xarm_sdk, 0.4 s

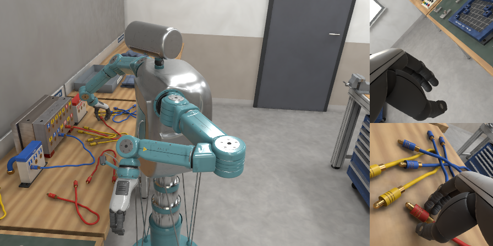R 244 -656 16, 5 -9 -99, -97 -22 -3, 27, tips 15 26 124, 21 68 126, 4 68 125. L 272 504 236, 0 0 -100, -34 -94 0, 28, tips 15 -25 124, 21 -68 125, 4 -68 125. Base. Camera 330 1210 919, -29 -85 -45, -95 30 4
right.set_servo_cartesian([244.5, -656.2, 16.2, -178.2, -5.7, -77.4])
right.set_gripper_position(241)
right.move_thumb(15.3, 25.8, 124.3)
right.move_index(20.9, 68.3, 125.5)
right.move_middle(4.3, 67.8, 125.1)
left.set_servo_cartesian([272.3, 503.7, 236.1, 180.0, -0.3, -20.0])
left.set_gripper_position(249)
left.move_thumb(14.9, -25.0, 124.1)
left.move_index(21.0, -68.1, 125.3)
left.move_middle(4.3, -68.2, 124.9)
base.move(0.0, 0.0, 0.0)

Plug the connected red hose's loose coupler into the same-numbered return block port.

right.set_servo_cartesian([244.4, -656.3, 15.1, -178.1, -5.7, -77.4])
right.set_gripper_position(138)
right.move_thumb(15.4, 31.3, 124.3)
right.move_index(20.9, 59.8, 125.6)
right.move_middle(4.4, 61.1, 125.1)
left.set_servo_cartesian([272.7, 503.7, 236.2, 180.0, -0.3, -20.0])
left.set_gripper_position(252)
left.move_thumb(15.0, -24.8, 124.2)
left.move_index(21.0, -67.4, 125.6)
left.move_middle(4.3, -68.3, 124.9)
